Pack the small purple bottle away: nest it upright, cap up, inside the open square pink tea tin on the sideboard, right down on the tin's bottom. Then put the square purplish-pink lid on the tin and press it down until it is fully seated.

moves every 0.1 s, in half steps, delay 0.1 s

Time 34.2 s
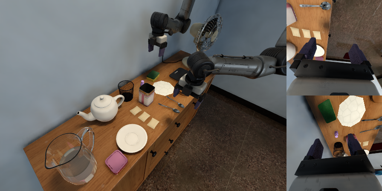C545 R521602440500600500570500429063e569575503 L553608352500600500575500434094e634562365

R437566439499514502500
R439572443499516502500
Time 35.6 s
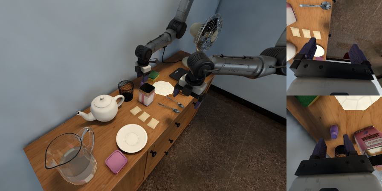C545 R505638425500600500561500420050e558575484 L553608352500600500575500434094e634562365

R502536501
R498520499
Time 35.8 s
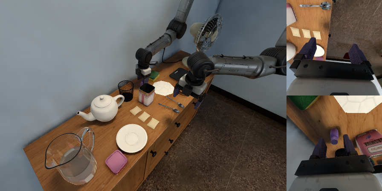C545 R505642425500600500561500420050e558575483 L553608352500600500575500434094e634562365

hold
hold
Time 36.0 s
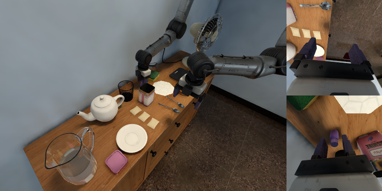C545 R505643425500600500561500420035e558575483 L553608352500600500575500434094e634562365

R499500502500500500465
hold
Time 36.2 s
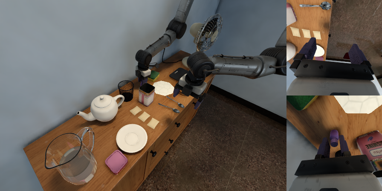C545 R505643425500600500561500420021e558575483 L553608352500600500575500434094e634562365

R500500500
hold
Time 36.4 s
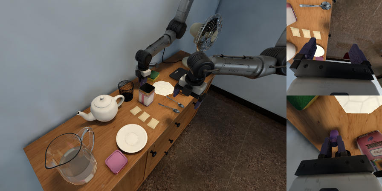C545 R505643425500600500561500420019e558575483 L553608352500600500575500434094e634562365

hold
hold
R500472500
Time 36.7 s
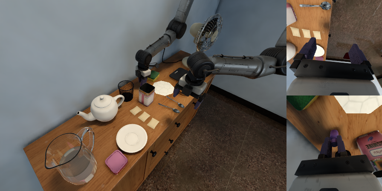C545 R505643425500600500561500420019e558575483 L553608352500600500575500434094e634562365

R500442500
R499414502
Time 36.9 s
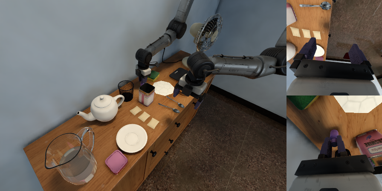C545 R505637425500600500561500420019e559575484 L553608352500600500575500434094e634562365

R499398502
R500388500
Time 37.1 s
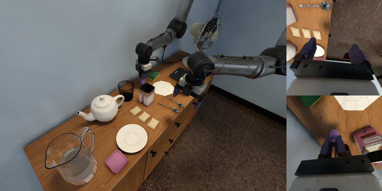C545 R505627425500600500561500420019e559575486 L553608352500600500575500434094e634562365

R501390494
R506404470501494498500
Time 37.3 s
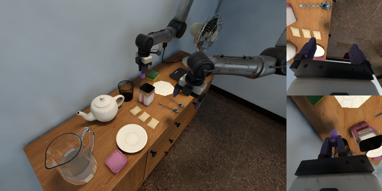C545 R505615425499600500561500420019e558575486 L553608352500600500575500434094e634562365

R513426439500484500500
R519456409500476500500
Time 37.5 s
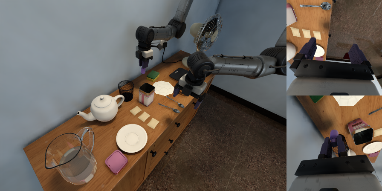C545 R506607419500600500565500424019e556575482 L553608352500600500575500434094e634562365

R522484394500474500500
R521502392500472500500
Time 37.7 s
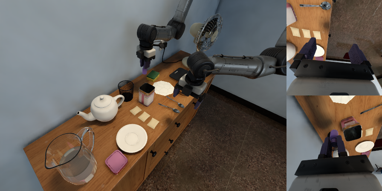C545 R508605408500600500572500430019e554574475 L553608352500600500575500434094e634562365

R519510400498472499500
R515522429498482499500
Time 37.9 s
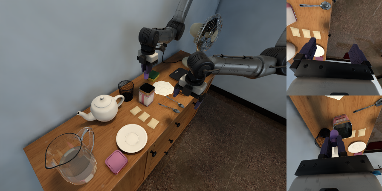C545 R510606398500600500578500438019e552572467 L553608352500600500575500434094e634562365

R508530462500492500500
R504524488500498500500
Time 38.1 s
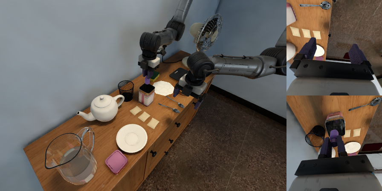C545 R511609393500600500580500440019e551571464 L553608352500600500575500434094e634562365

R499510497
R500502500
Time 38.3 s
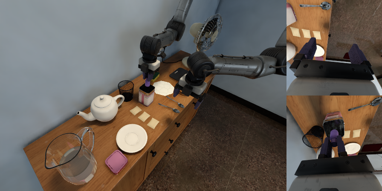C545 R511611393500600500580500441019e551571463 L553608352500600500575500434094e634562365

hold
hold
R500500500
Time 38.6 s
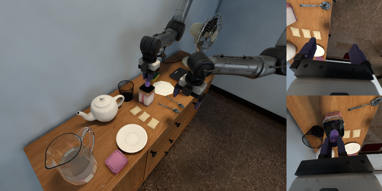C545 R511611393500600500580500441019e551571463 L553608352500600500575500434094e634562365

R500504500
R499526497500502500500
R499550497
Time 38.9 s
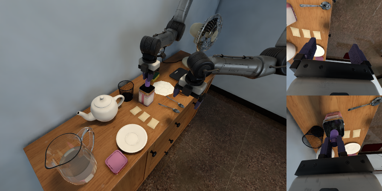C545 R511611392500600500580500440019e551571463 L553608352500600500575500434094e634562365

R498566499
R500572500
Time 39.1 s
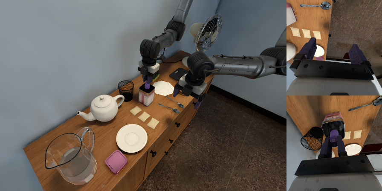C545 R511618392500600500580500440019e552571463 L553608352500600500575500434094e634562365

R500574500
R501574498
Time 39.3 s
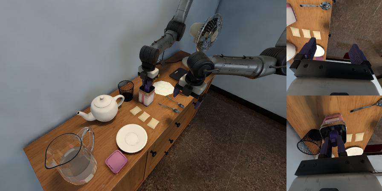C545 R511625392500600500580500440019e552571462 L553608352500600500575500434094e634562365

R500562500
R500550500
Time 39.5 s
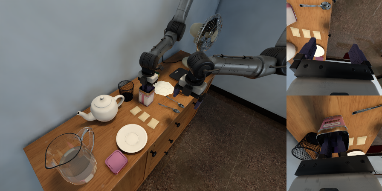C545 R511633392500600500580500440019e551571461 L553608352500600500575500434094e634562365

R498534499
R500526500
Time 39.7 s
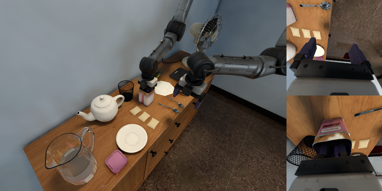C545 R511638392500600500580500440019e551570460 L553608352500600500575500434094e634562365

R500520500
R499520502
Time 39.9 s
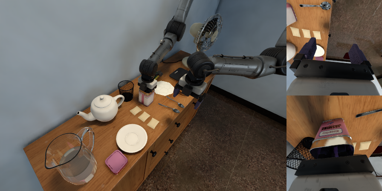C545 R511640392500600500580500440019e551570459 L553608352500600500575500434094e634562365

R500512500
R500504500
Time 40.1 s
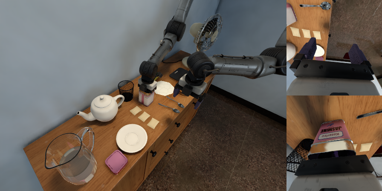C545 R511642392500600500580500440019e551570459 L553608352500600500575500434094e634562365

R502504501500502500500
hold
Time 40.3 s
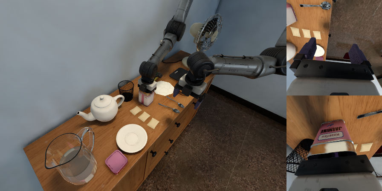C545 R511642392500600500580500440019e551570459 L553608352500600500575500434094e634562365

hold
R500500500500500500500
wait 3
R500500500500500500510
R500500500500500500508
hold
hold
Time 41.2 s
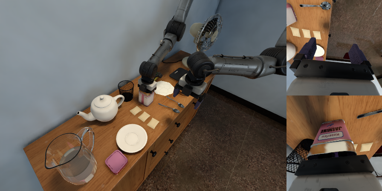C545 R511642392500600500580500440019e551570459 L553608352500600500575500434094e634562365

hold
hold
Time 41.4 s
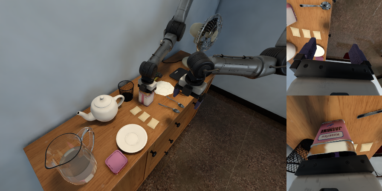C545 R511642392500600500580500440027e551570459 L553608352500600500575500434094e634562365

hold
hold
R500476500
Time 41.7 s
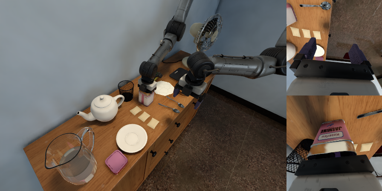C545 R511642392500600500580500440027e551570459 L553608352500600500575500434094e634562365

R502448501
R500420500
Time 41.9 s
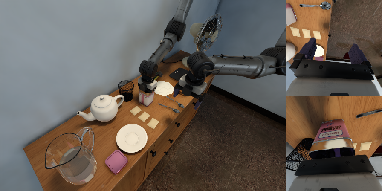C545 R511637392500600500580500440027e551571460 L553608352500600500575500434094e634562365

R499404502 L500502504
R490394502 L503510526
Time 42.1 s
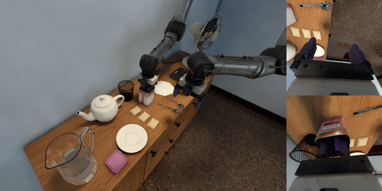C545 R511627392500600500580500440027e552571462 L553608353500600500575500434094e634562365

R481394506 L507522553
R462402514 L511532577
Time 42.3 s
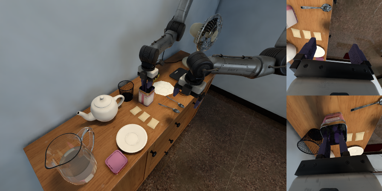C545 R509616393500600500580500440027e551571463 L554610357500600500575500434094e635564368

R441412520 L513536585500498500500
R427426521 L510530574
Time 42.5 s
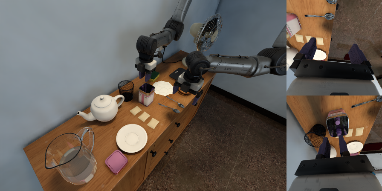C545 R504607395500600500580500440027e547570464 L555614366500600500575500434094e637566373

R427438521 L507522553
R440454517 L504512527
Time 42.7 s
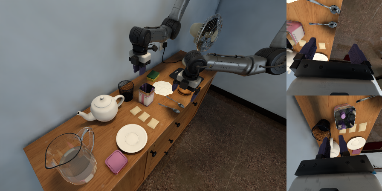C545 R496600397500600500580500440027e541568464 L556617372500600500575500434094e638568376

R458470512 L502504510
R479486505
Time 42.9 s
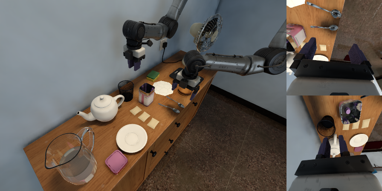C545 R491596398500600500580500440027e538567463 L556617374500600500575500434094e638568377

R492496503
hold
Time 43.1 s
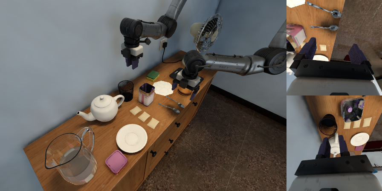C545 R490596399500600500580500440027e537566463 L556617374500600500575500434094e638568377

R500500500
hold
B505500500
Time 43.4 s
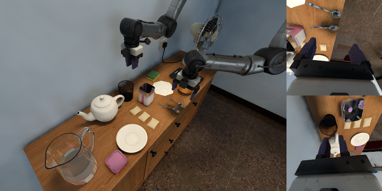C545 R490596399500600500580500440027e537566463 L556617374500600500575500434094e638568377

B514500500
B524500500
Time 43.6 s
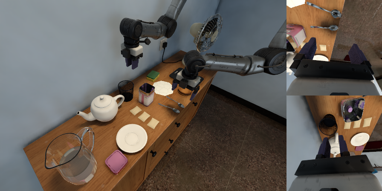C545 R489596397500600500580500440027e535566462 L555617373500600500575500434094e637568375

B534500500
B543500500
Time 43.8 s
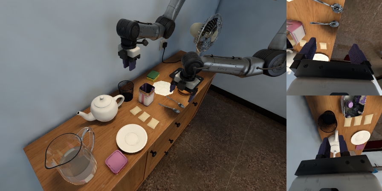C545 R484596392500600500580500440027e531566457 L551617367500600500575500434094e632568370

B551500500
B558500500
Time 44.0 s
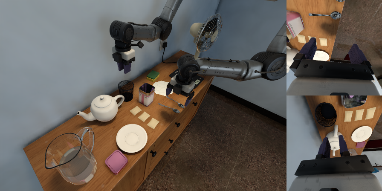C545 R480596387500600500580500440027e528566453 L546617362500600500575500434094e629568367

B564500500
B567500500
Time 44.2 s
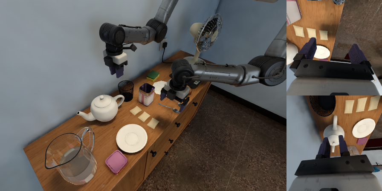C545 R469596375500600500580500440027e516566439 L535617350500600500575500434094e617568353

B570500500
B571500500
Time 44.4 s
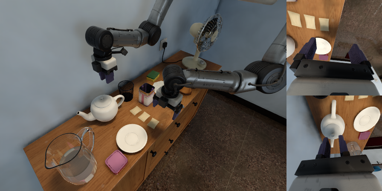C545 R459596363500600500580500440027e506566428 L525617338500600500575500434094e607568342

B571500500
B570500500
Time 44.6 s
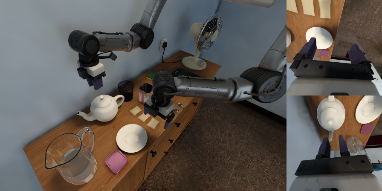C545 R449596352500600500580500440027e496566417 L515617327500600500575500434094e597568330

B567500500
B562500500
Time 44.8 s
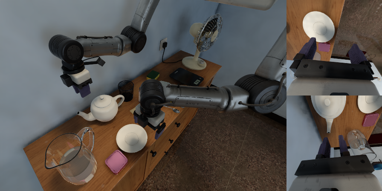C545 R439596341500600500580500440027e487566406 L506617316500600500575500434094e588568320

B556500500
B549500500
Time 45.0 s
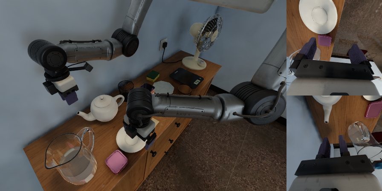C545 R431596332500600500580500440027e478566397 L498617307500600500575500434094e580568311

B540500500
B531500500
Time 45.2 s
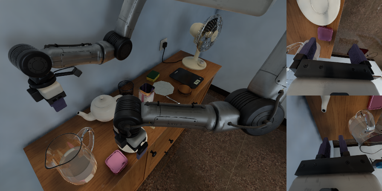C545 R425596325500600500580500440027e472566391 L492617300500600500575500434094e574568304

B522500500
B512500500
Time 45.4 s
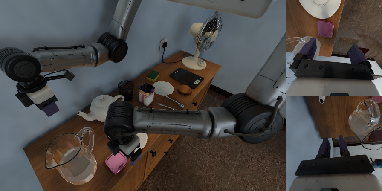C545 R422596322500600500580500440027e469566387 L488617297500600500575500434094e570568300

hold
hold
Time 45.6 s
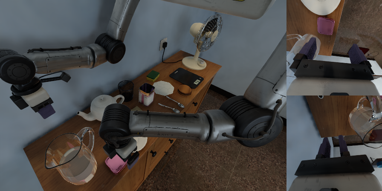C545 R421596321500600500580500440027e468566386 L488617296500600500575500434094e569568299

hold
hold
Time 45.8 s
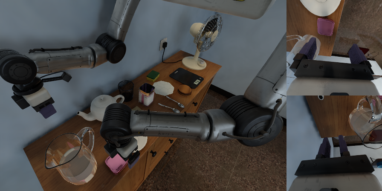C545 R422596321500600500580500440027e469566386 L488617297500600500575500434094e570568300

hold
hold
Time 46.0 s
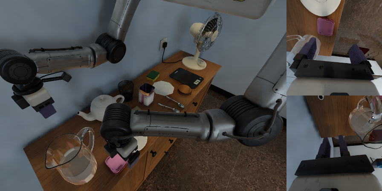C545 R422596321500600500580500440027e469566386 L488617296500600500575500434094e570568300

hold
L486518506
L470540514500498500500
